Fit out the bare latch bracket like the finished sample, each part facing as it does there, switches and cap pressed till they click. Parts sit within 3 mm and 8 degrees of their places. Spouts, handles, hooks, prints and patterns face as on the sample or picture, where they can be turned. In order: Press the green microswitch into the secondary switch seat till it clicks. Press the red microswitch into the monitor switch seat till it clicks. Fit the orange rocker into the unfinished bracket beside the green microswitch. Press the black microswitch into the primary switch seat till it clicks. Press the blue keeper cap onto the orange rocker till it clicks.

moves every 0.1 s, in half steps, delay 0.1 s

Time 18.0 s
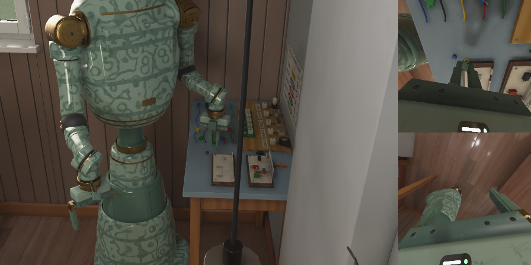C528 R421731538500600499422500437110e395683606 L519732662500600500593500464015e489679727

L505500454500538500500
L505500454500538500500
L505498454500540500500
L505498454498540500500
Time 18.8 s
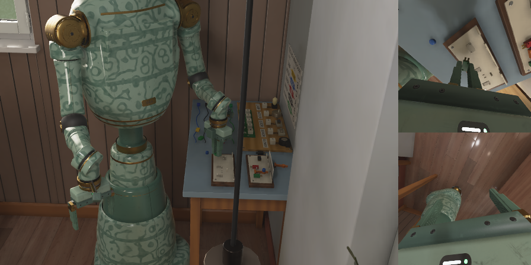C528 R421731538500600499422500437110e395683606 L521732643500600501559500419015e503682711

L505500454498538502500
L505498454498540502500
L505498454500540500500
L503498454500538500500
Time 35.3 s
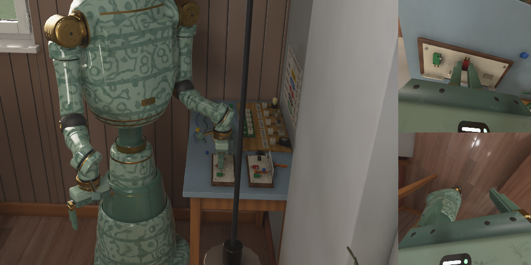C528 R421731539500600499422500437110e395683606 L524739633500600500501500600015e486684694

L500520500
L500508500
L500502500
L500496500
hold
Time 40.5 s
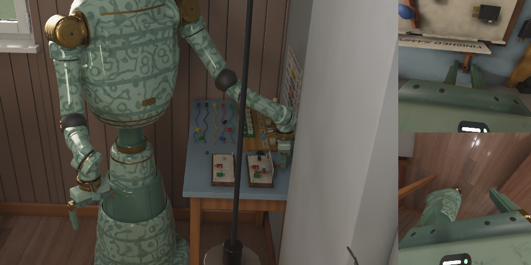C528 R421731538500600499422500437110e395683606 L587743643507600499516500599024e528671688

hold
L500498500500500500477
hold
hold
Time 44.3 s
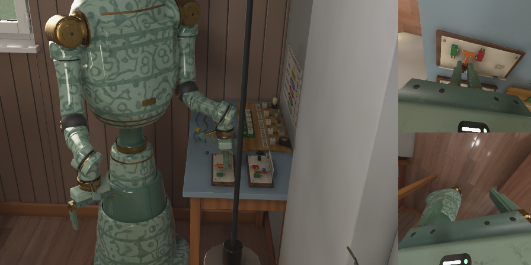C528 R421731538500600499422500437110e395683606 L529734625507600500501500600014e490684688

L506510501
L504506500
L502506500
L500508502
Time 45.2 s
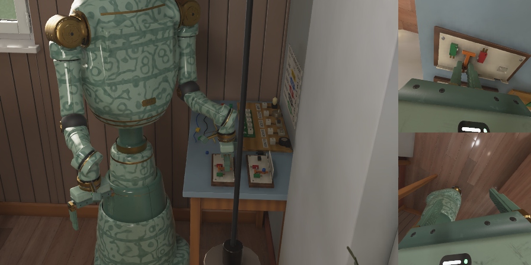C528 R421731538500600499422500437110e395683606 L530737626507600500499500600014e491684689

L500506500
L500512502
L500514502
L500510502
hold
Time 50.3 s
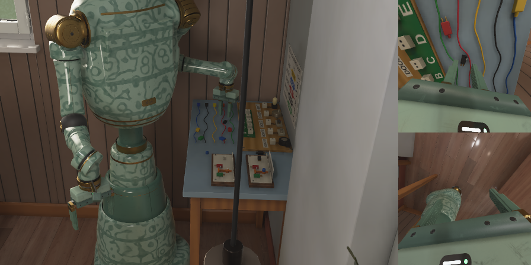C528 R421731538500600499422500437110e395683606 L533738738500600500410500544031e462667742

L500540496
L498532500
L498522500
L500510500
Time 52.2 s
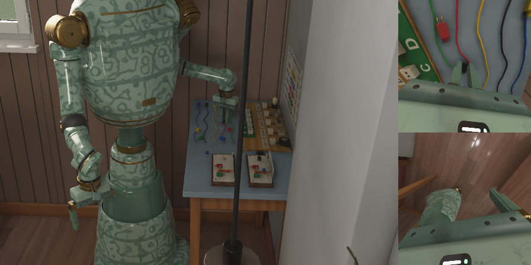C528 R421731538500600499422500437110e395683606 L533740737500600500411500546015e462667741

L498480464498534500500
L498494460500538500500
L496496457500538500500
L496496457500538502500
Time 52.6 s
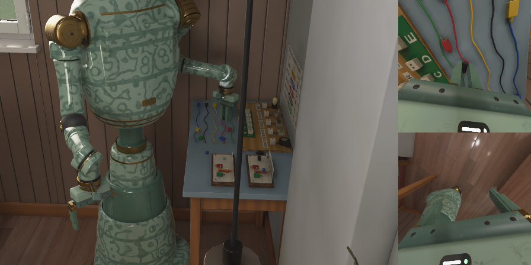C528 R421731538500600499422500437110e395683606 L532736728500600500427500568015e462666743

L496498457500540502500
L498498458500540500500e510504499
L498498458498538500500
L498496458498538500500
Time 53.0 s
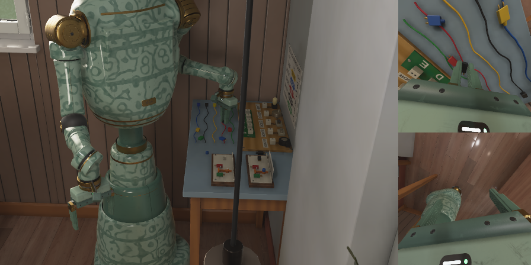C528 R421731538500600499422500437110e395683606 L532735721500600500446500584015e464667743

L498496458500540500500
L496496457500540500500
L496498457500538500500
L498498456498538500500
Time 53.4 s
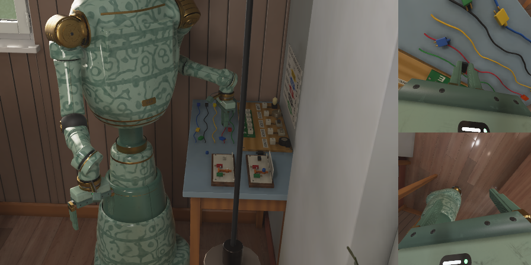C528 R421731538500600499422500437110e395683606 L531735712500600500472500596015e468667744

L498496456498538500500
L498496458500540500500
L496498459500540500500
L496498457500538500500
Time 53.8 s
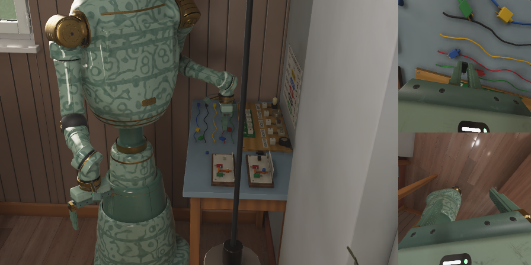C528 R421731538500600499422500437110e395683606 L531734703500600500500500600015e473668744

L498496458500538500500
L498496458500540502500
L498498458498540502500
L496498457498538500500
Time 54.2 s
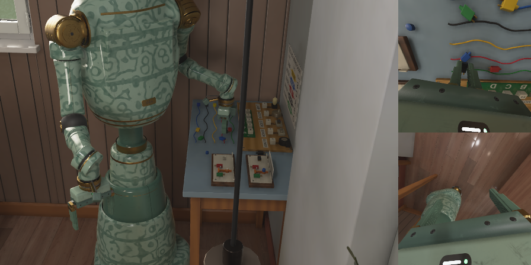C528 R421731538500600499422500437110e395683606 L530734694500600500529500596015e480670744

L496496457500538500500
L496496457500540500500
L498496458500540500500
L498498458498538500500
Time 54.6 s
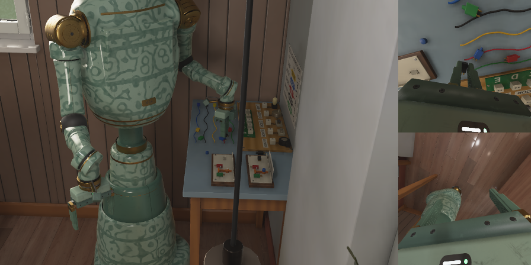C528 R421731538500600499422500437110e395683606 L530733685500600500555500584015e486672741

L498498458498538500500
L496496457500538500500e526512478
L498496458500540500500e527512474
L498496458500540500500
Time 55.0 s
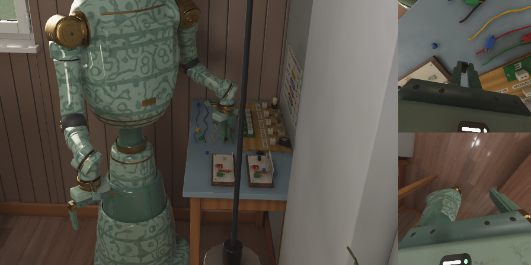C528 R421731538500600499422500437110e395683606 L529733676500600500576500565015e493674737

L498498458500538500500
L496498459500538500500
L496498459500540500500
L496498457498540500500
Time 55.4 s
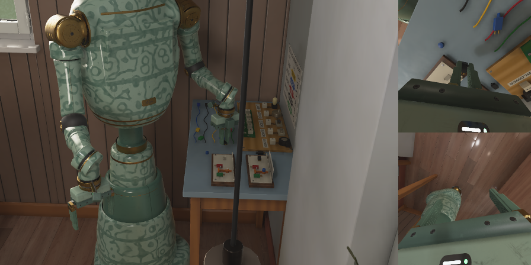C528 R421731538500600499422500437110e395682606 L529732667500600501591500541015e499676732

L498498458498538500500
L498498458500538500500
L498498460500536500500
L497500466500532500500
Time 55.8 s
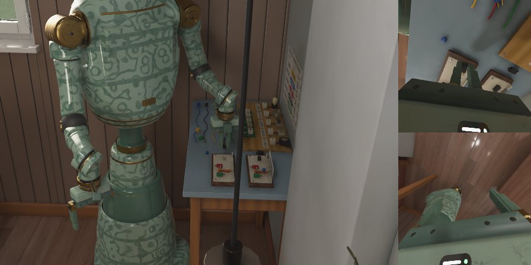C528 R421731538500600499422500437110e395682606 L528732658500600500599500514015e505677725

L499504472498526500500
L498510482498518500500
L499514490500510500500
hold
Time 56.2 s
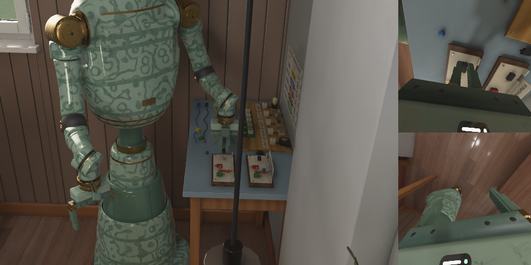C528 R421731538500600499422500437110e395682606 L528734653500600500600500497015e507678722

L498504498
L498500500
hold
hold
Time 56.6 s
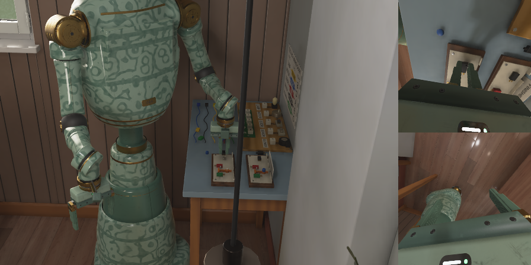C528 R421731538500600499422500437110e395682606 L528735652500600500600500496015e507678722

hold
L502504496
L503508492
L503510490500498500500
L505510490
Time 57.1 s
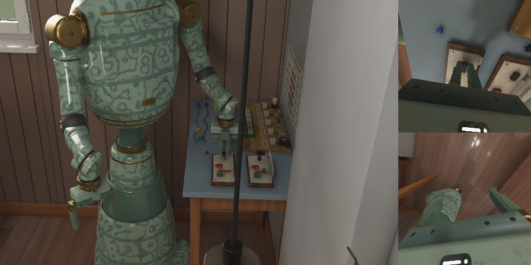C528 R421731538500600499422500437110e395682606 L528736651500600500600500497015e508678720

L505508492
L502506496
L498502498
hold
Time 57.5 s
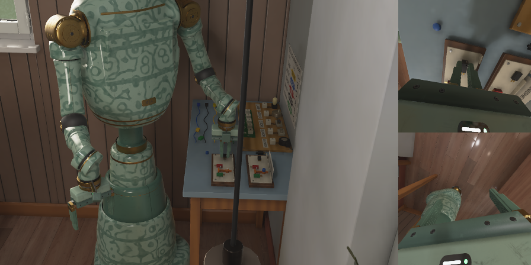C528 R421731538500600499422500437110e395682606 L529737650500600500600500497015e508678719

L498502502
L498502504
L500502504
L502504504
L502506502
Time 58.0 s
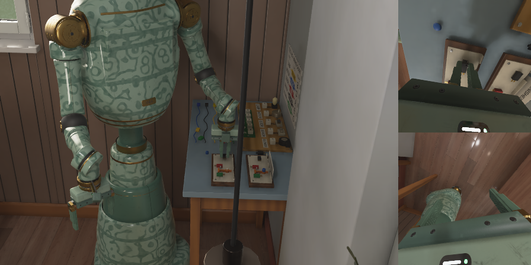C528 R421731538500600499422500437110e395682606 L529737650500600500600500497015e508678719

L502510502
hold
hold
L500506502
L500500502
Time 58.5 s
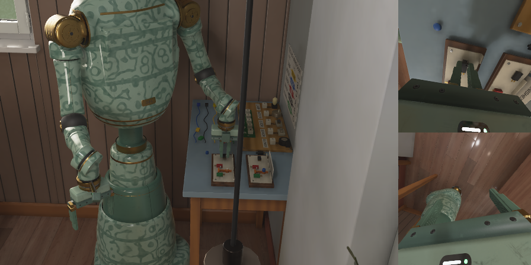C528 R421731538500600499422500437110e395682606 L529737650500600500600500497015e508678719

L500498504
L501498506
L502500502
L502502498500502500500
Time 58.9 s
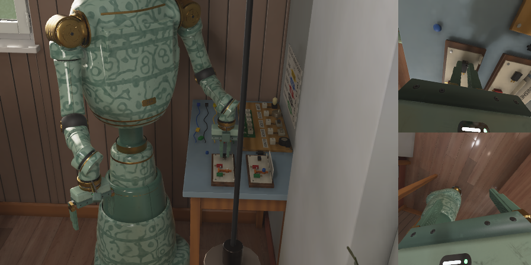C528 R421731538500600499422500437110e395683606 L529737651500600500600500497015e508678720

L500502498
L498500500
L498500504
hold
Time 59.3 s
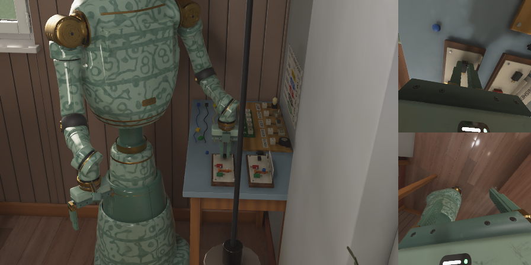C528 R421731538500600499422500437110e395682606 L529737650500600500600500497015e508678720

L500500504
L502502502
L502504502
L500508502
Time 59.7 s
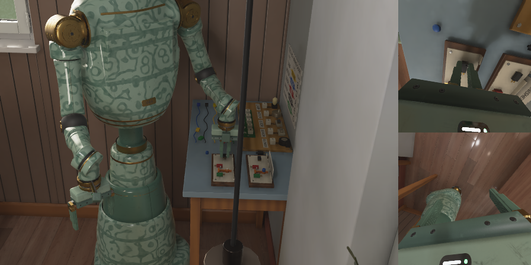C528 R421731538500600499422500437110e395682606 L529737651500600500600500497015e508678720

hold
hold
hold
L500510502
L500518500
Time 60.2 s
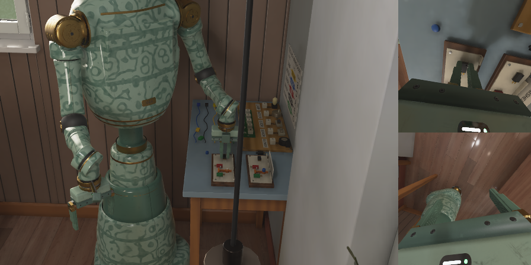C528 R421731538500600499422500437110e395682606 L529738651500600500600500496015e508678720

L500526502
L500532502
L500532502
hold
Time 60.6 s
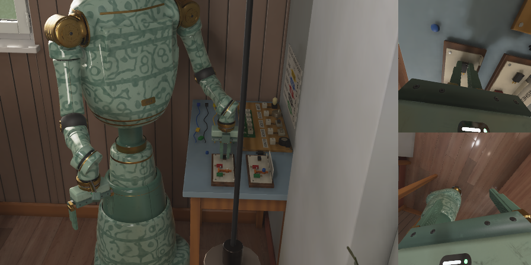C528 R421731539500600499422500437110e395682606 L529739650501600500600499496015e508678719

hold
L500520502
L500508502
L500502502
L500496502
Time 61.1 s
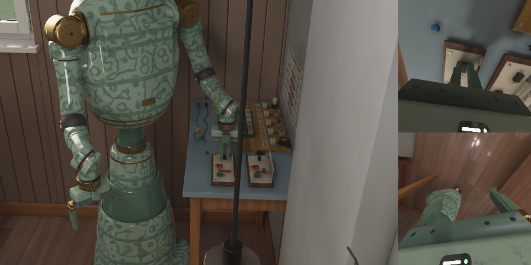C528 R421731538500600499422500437110e395683606 L529739650500600500600500496015e508678720

hold
hold
L500496502500500500510
L500496502500500500508
